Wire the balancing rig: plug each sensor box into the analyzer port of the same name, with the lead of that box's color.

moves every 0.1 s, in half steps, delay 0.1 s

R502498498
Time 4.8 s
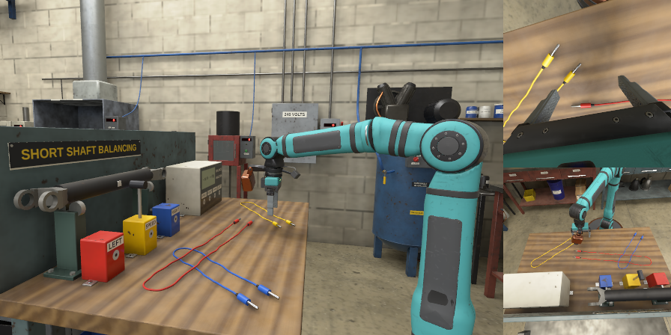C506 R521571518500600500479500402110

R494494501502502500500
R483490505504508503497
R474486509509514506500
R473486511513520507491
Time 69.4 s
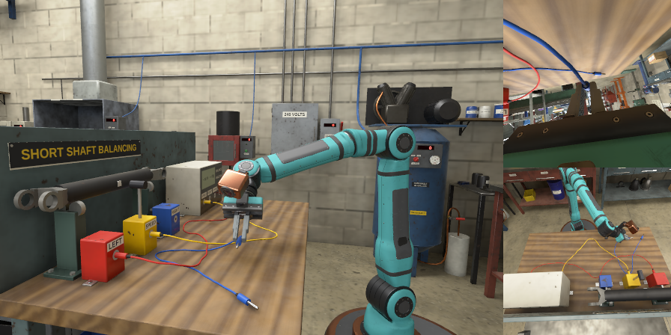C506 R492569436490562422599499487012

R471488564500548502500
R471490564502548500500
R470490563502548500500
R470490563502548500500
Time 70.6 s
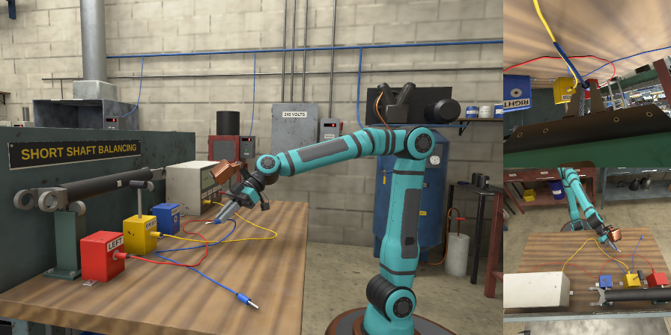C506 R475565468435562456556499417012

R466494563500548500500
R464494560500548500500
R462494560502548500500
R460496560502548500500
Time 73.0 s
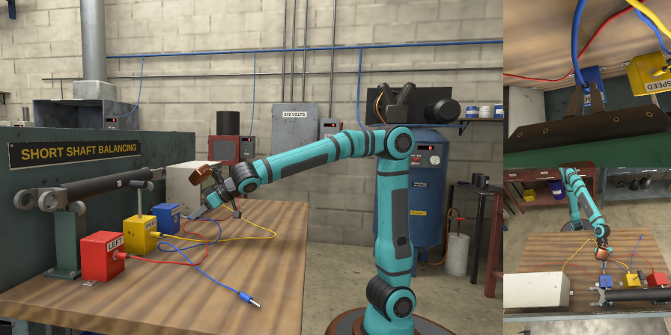C506 R450572496423562516480500402012

R485506505
R480500506
R476498508
R468496508500500502500
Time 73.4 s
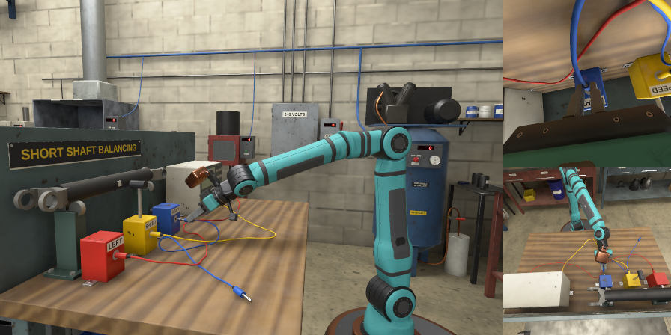C506 R446574497423562516480500402012

R462498509
R462498509
R464498509502500502500
R468498508
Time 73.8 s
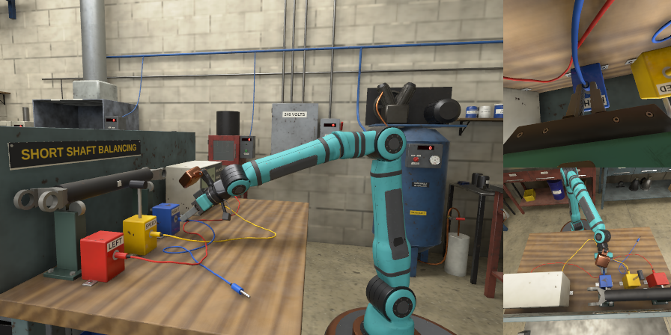C506 R441574498423562516480500402012

R470500507
R483500505499500504500
hold
R494498501
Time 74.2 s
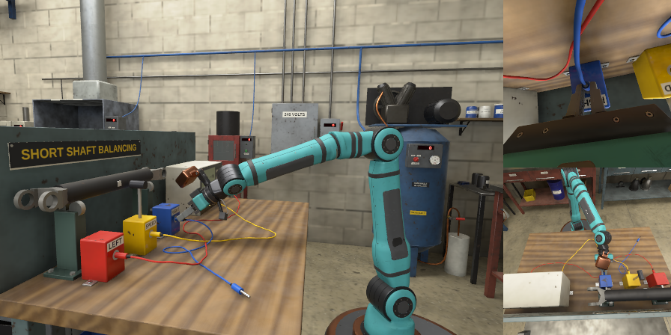C506 R438574499423562516480500402012

R500498500500498502500
R502498500
R504498499
hold
R504498501
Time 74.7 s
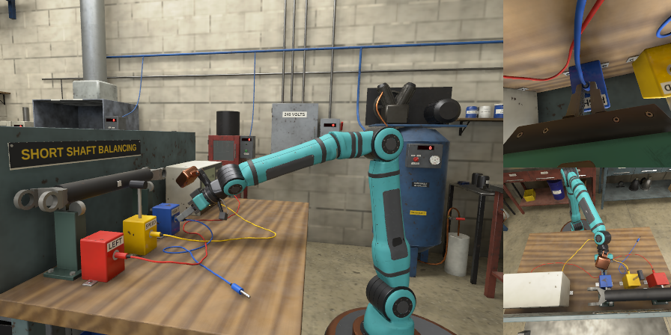C506 R438574499423562516480500402012

R504496501500500500500
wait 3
R504496501500500500517
hold
hold
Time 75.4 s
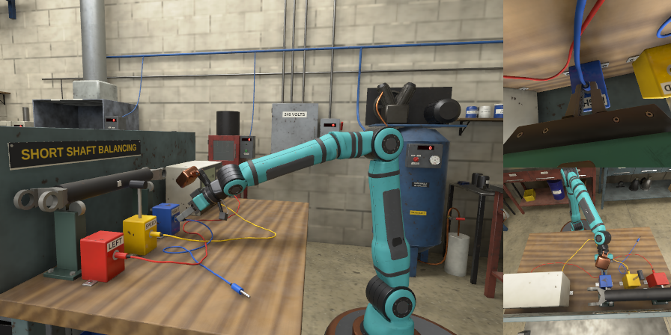C506 R439574499423562516480500402025

hold
R506490499
R517476497
R531460488500496500500
R545454476500490500500
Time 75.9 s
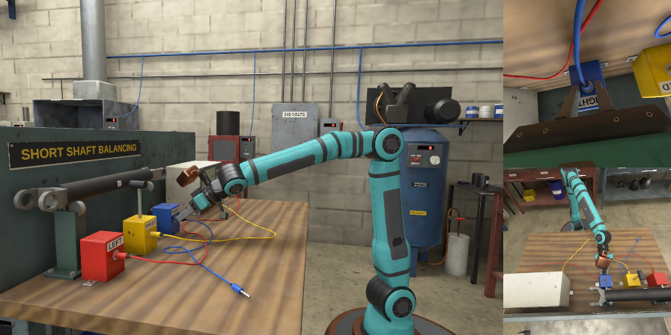C506 R439573499423562516480500402029

R552458463500478500500
R551468455498468500500
R546478452498458502500
R540482449498454502500
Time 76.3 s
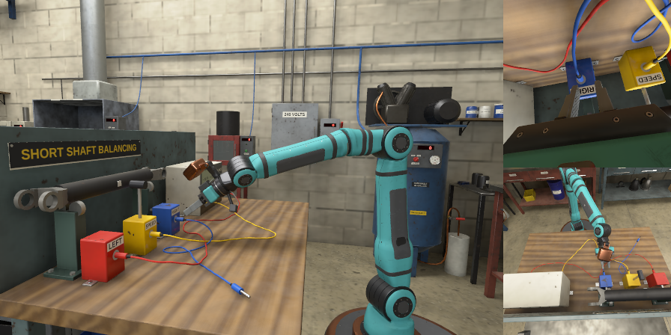C506 R447566493422562508490500400029

R539486446498454502500
R539486444498454502500
R538488442498452502500
R538490440498452502500
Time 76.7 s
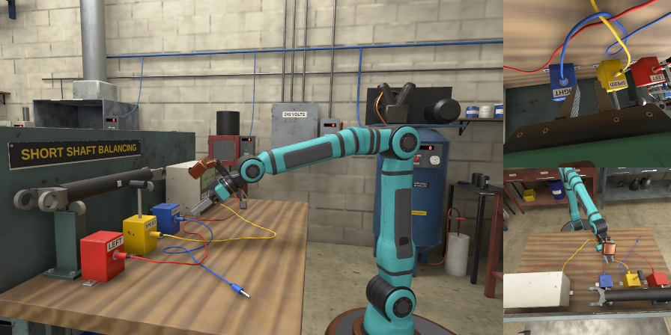C506 R454564484422561487516499401029

R536492438498452502500
R536492438498452502500
R534494437498452500500
R534494437498450500500
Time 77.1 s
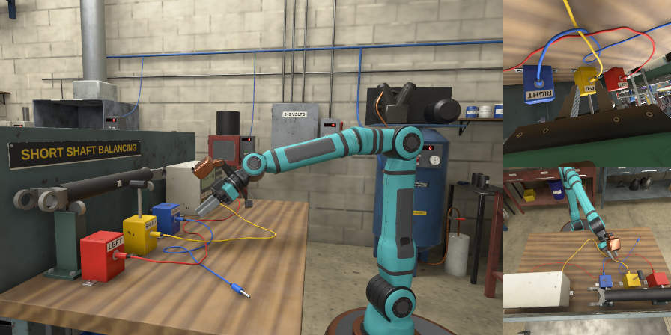C506 R459563474428561466543499410029

R534496437498450500500
R534496437498452502500
R534496437498452502500
R534496437498452502500
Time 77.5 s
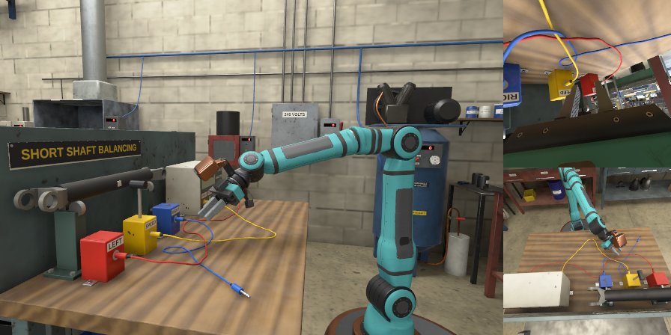C506 R465563463441560447566499425029

R534498439498450500500
R534500439498450500500
R534504439498452500500
R534504439498452500500
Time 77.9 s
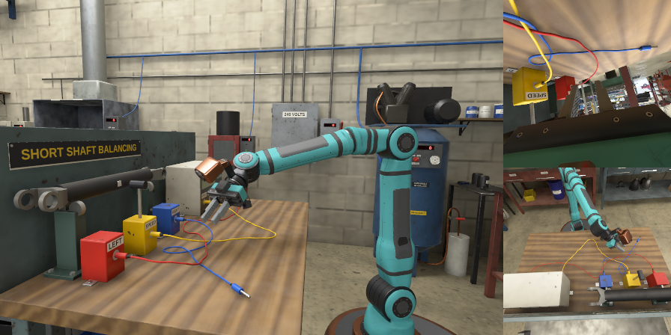C506 R470562453457559432584499446029

R534504439498452500500
R534506439498452500500
R534508439498452500500
R534508439498452500500
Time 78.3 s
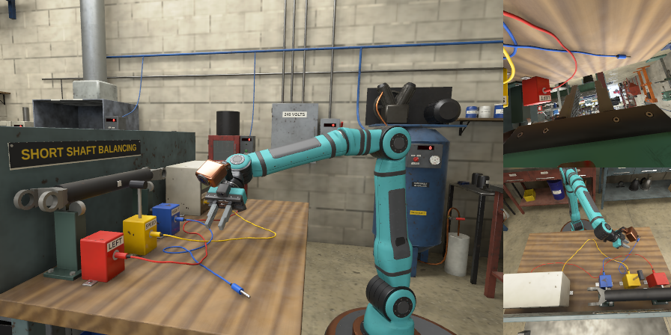C506 R475563442477559422596499471029

R534510441498452500500
R532510441498452500500
R531512443498452500500
R532514441500452500500
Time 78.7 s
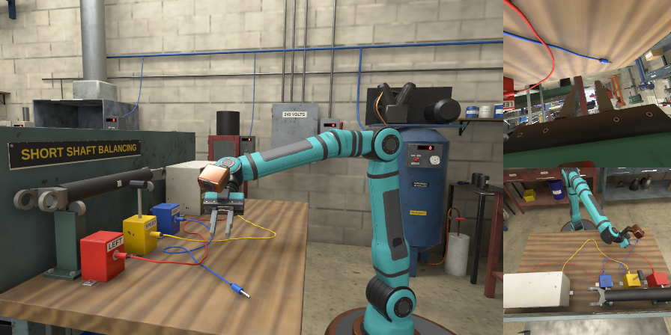C506 R481565432499558419600499498029

R533514443500452500500
R531514443498452500500
R531516445498452500500
R531518445498452500500
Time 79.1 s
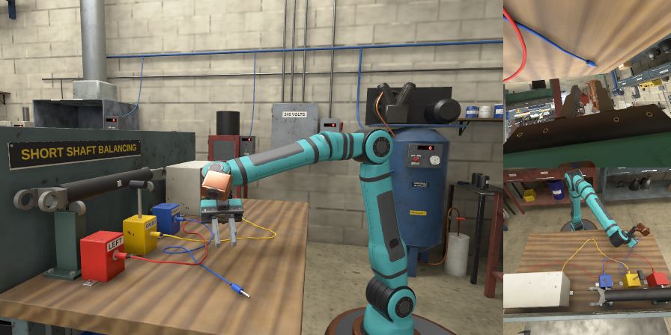C506 R486568422521558421597500526029

R530518449498456500500
R527516452498460500500
R524516458500468500500
R522516461500478500500
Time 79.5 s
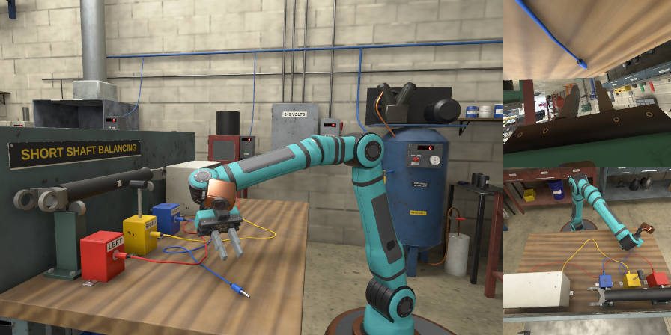C506 R490572412541557429586500550029

R518512469500486500500
R512506482
hold
hold
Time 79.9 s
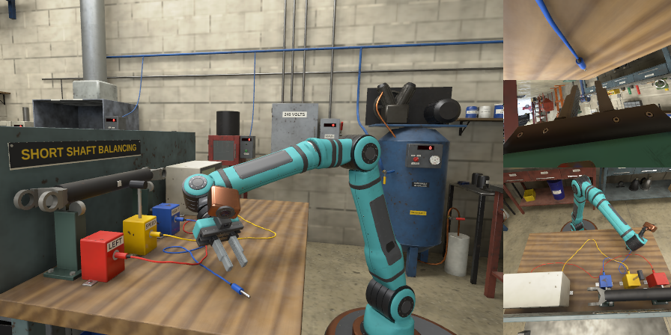C506 R493574407548558434581500559029

hold
R502514498500498500500
R500530498500496500500
R500546498500494500500
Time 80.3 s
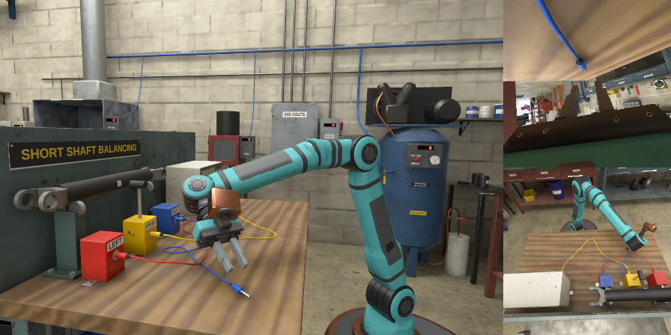C506 R493576406549558434580500560029

R500548498500492500500
R502540500
R502530500
R504518503
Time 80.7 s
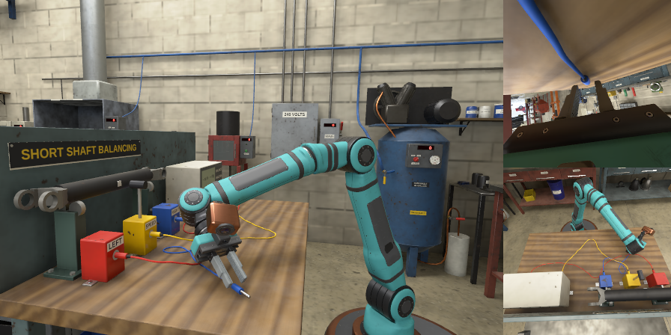C506 R493584406551557436578500563029

hold
hold
R502498500500500500471
hold
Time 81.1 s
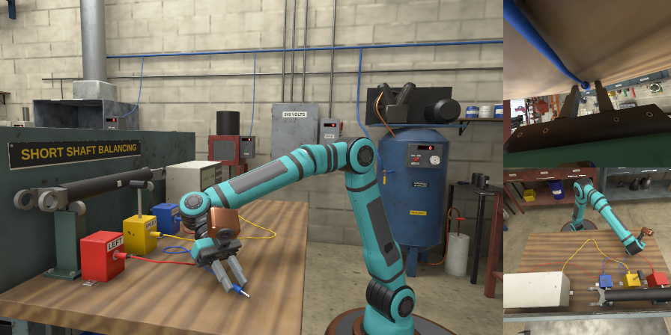C506 R493586406551557436578500563027

hold
hold
hold
R502496502
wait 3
R502480509
R500464520500504500500
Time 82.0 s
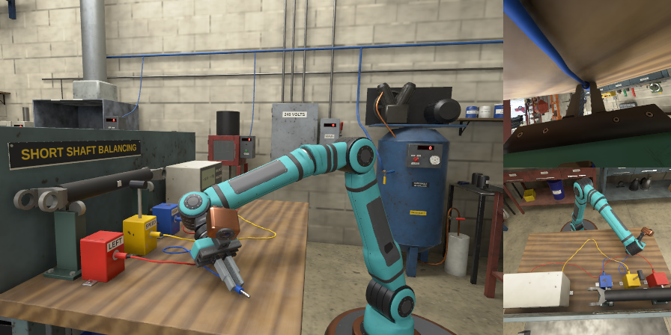C506 R493586406552557436578500563013

R500452543500512500500
R498450563500522500500
R498454583498532500500
R496458597500540502500
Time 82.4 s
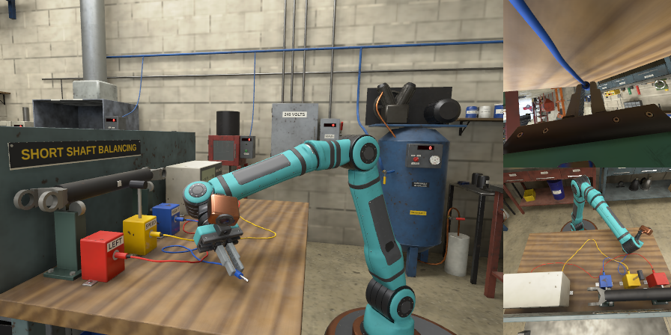C506 R492578413547557432583500556013

R496466607500544500500
R495470611500546500500
R495476613500546500500
R494478615502548500500
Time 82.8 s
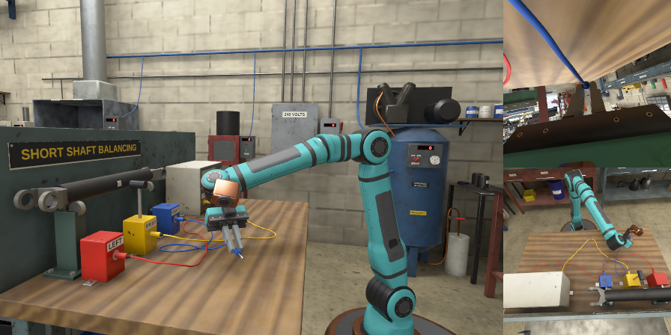C506 R491573431528557422594500534013

R494480615502548502500
R494482615502548502500
R494486615502546500500
R494486615502546500500
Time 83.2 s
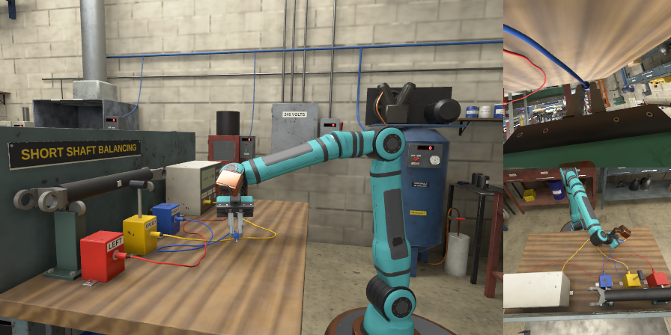C506 R490570450505557418600500506013

R494488615502548500500
R494488617502548500500
R496490617502548500500
R494490617502548500500
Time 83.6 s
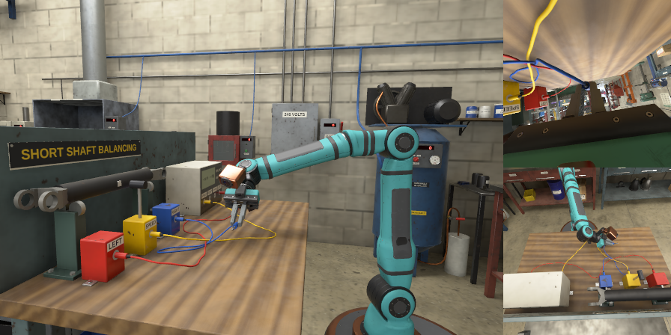C506 R489568470483557420598499479013

R494490617502548500500
R494490617502548500500
R494490617502548500500
R493492619502548500500
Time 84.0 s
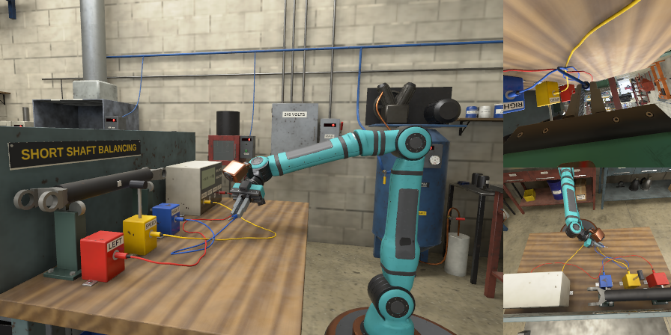C506 R487567490462557427588499453013

R492492619502548500500
R492492619502548500500
R492492619502548500500
R492494619502548500500
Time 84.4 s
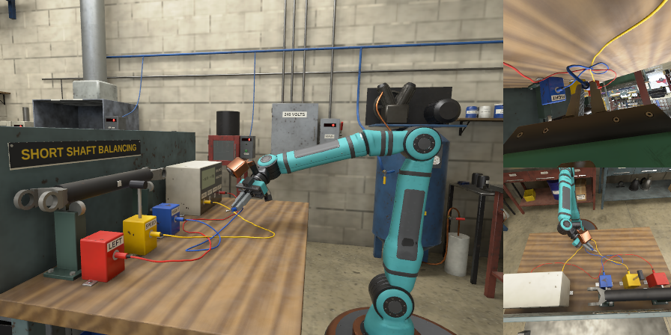C506 R486566510443557441572499430013

R490494618502548500500
R490494618502550500500
R488494618502550500500
R487494620502550500500
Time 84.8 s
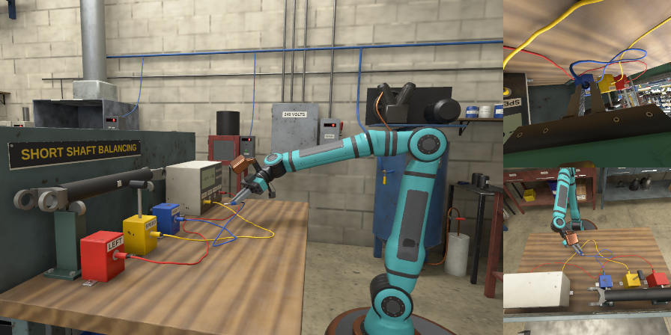C506 R484565530429558459550499413013

R486496617502548500500
R483496619502548500500
R481496619502548500500
R479496618502548500500
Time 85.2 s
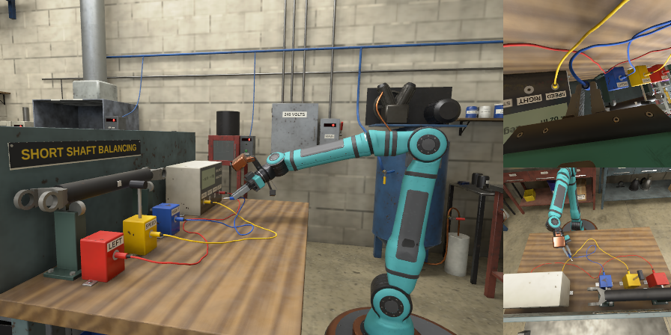C506 R482565550421558480524499403013

R476498616502548500500
R472498613502548500500
R469498600502544500500
R465500587502538500500
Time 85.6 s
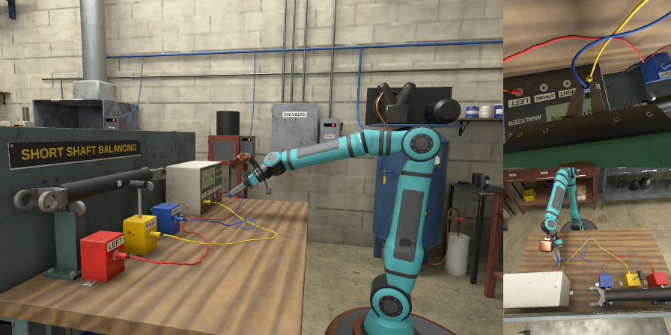C506 R478565569418558502496499400013

R461502566502528500500
R463502546502518500500
R473502525
hold
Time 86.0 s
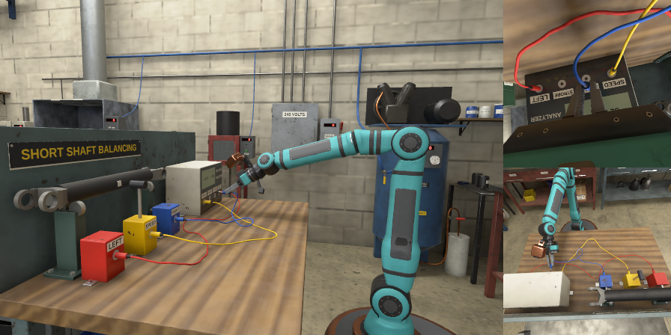C506 R472566580420558515481500402013

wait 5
R500498498
hold
hold
R498508498
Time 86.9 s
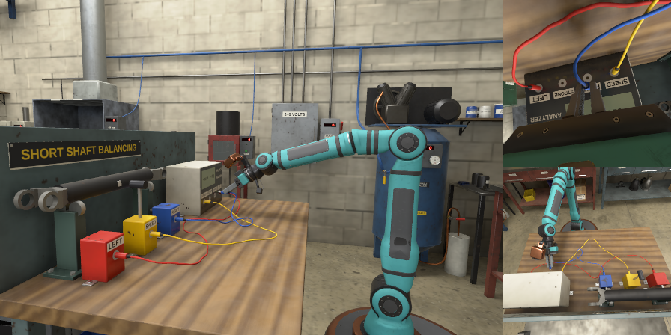C506 R470566581420558516480500402013

R496518499
R492530500
R489534504
R487530504
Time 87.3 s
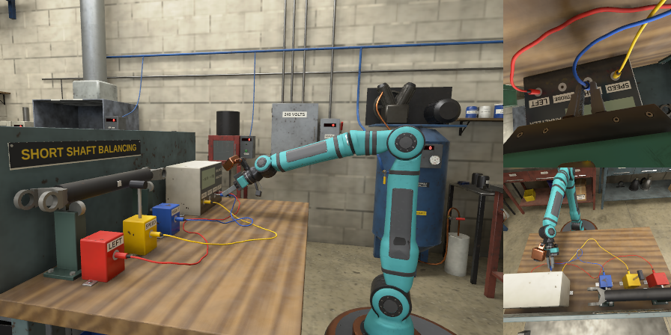C506 R469569581420558516480500402013

R485524503
R483514503
R481506503
R479500504
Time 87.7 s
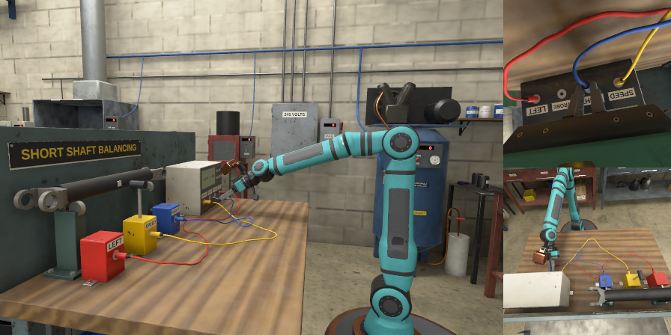C506 R466574582420558516480500402013

R475496503
R468496506500500502500
R464498507
R460500507
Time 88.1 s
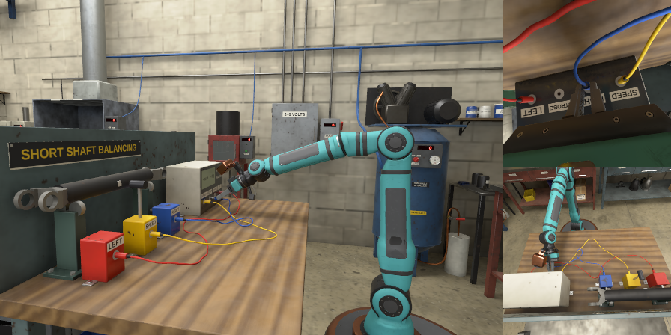C506 R462574583420558516480500402013

R462498505502500502500
R469498504
R473500503
hold
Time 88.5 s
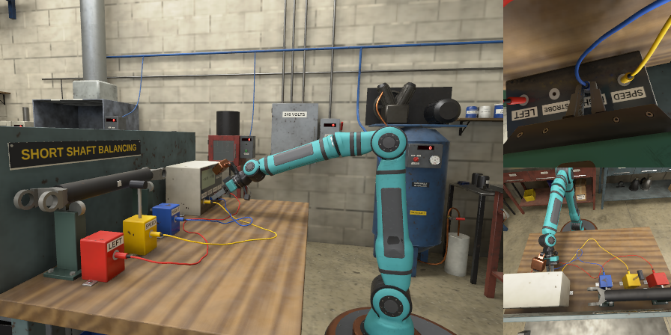C506 R457574584420557517480500402013

hold
R494498501500500502500
R500498498
R502498498
R505498497500500500500
